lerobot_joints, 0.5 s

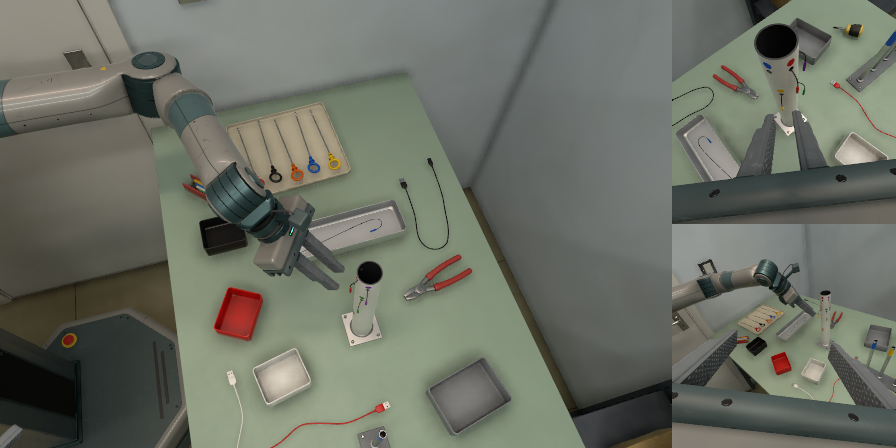R joints 8 66 57 134 -58 86 22, 371 -366 483, 60 69 -41, 62 -72 -31, 128. L joints 82 10 -78 88 -123 75 46, 732 -120 232, 49 -32 -81, -53 -85 1, 24. Torso joints 719. Camera 644 -453 1063, 13 46 -88, 96 -27 0
{"right_j1.pos": 7.9, "right_j2.pos": 65.5, "right_j3.pos": 56.8, "right_j4.pos": 134.1, "right_j5.pos": -58.3, "right_j6.pos": 86.3, "right_j7.pos": 22.5, "right_grip.pos": 100, "left_j1.pos": 82.5, "left_j2.pos": 9.6, "left_j3.pos": -77.6, "left_j4.pos": 88.0, "left_j5.pos": -122.9, "left_j6.pos": 74.8, "left_j7.pos": 45.7, "left_grip.pos": 19, "t1.pos": 719.2}

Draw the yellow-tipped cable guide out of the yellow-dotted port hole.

{"right_j1.pos": 7.9, "right_j2.pos": 65.5, "right_j3.pos": 56.9, "right_j4.pos": 134.2, "right_j5.pos": -58.2, "right_j6.pos": 86.3, "right_j7.pos": 22.5, "right_grip.pos": 100, "left_j1.pos": 79.8, "left_j2.pos": 7.6, "left_j3.pos": -79.0, "left_j4.pos": 82.7, "left_j5.pos": -125.3, "left_j6.pos": 70.7, "left_j7.pos": 43.6, "left_grip.pos": 19, "t1.pos": 719.2}
